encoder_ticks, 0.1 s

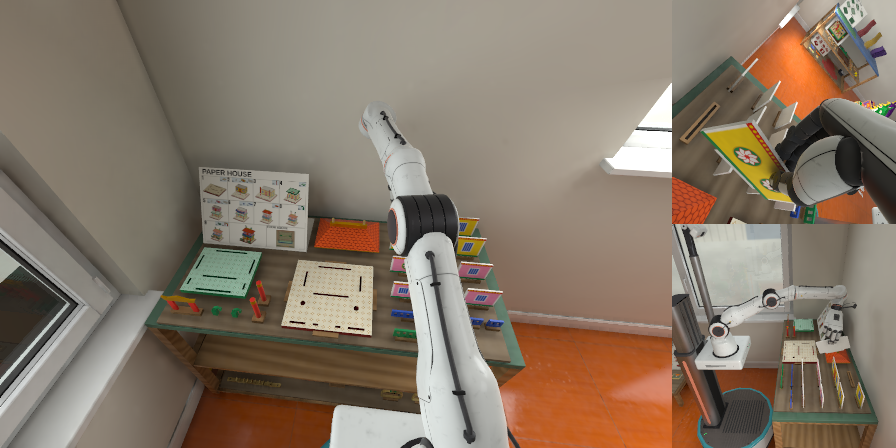R joints -11 59 37 -72 127 55, 746 33 1002, -19 12 -97, -9 -99 -11, 1, tips 22 55 177, 34 77 178, 9 77 178, -14 61 80, -31 59 72. Torso joints 545. Base. Camera 25 166 1615, 71 8 -70, 11 -99 0
1928,2721,2470,1226,3488,2675,1,22,55,177,34,77,178,9,77,178,-14,61,80,-31,59,72,545,0,0,2048

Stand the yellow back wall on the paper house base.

1925,2736,2461,1241,3606,2775,0,24,74,170,32,68,175,8,69,174,-15,61,80,-30,59,72,545,0,0,2048
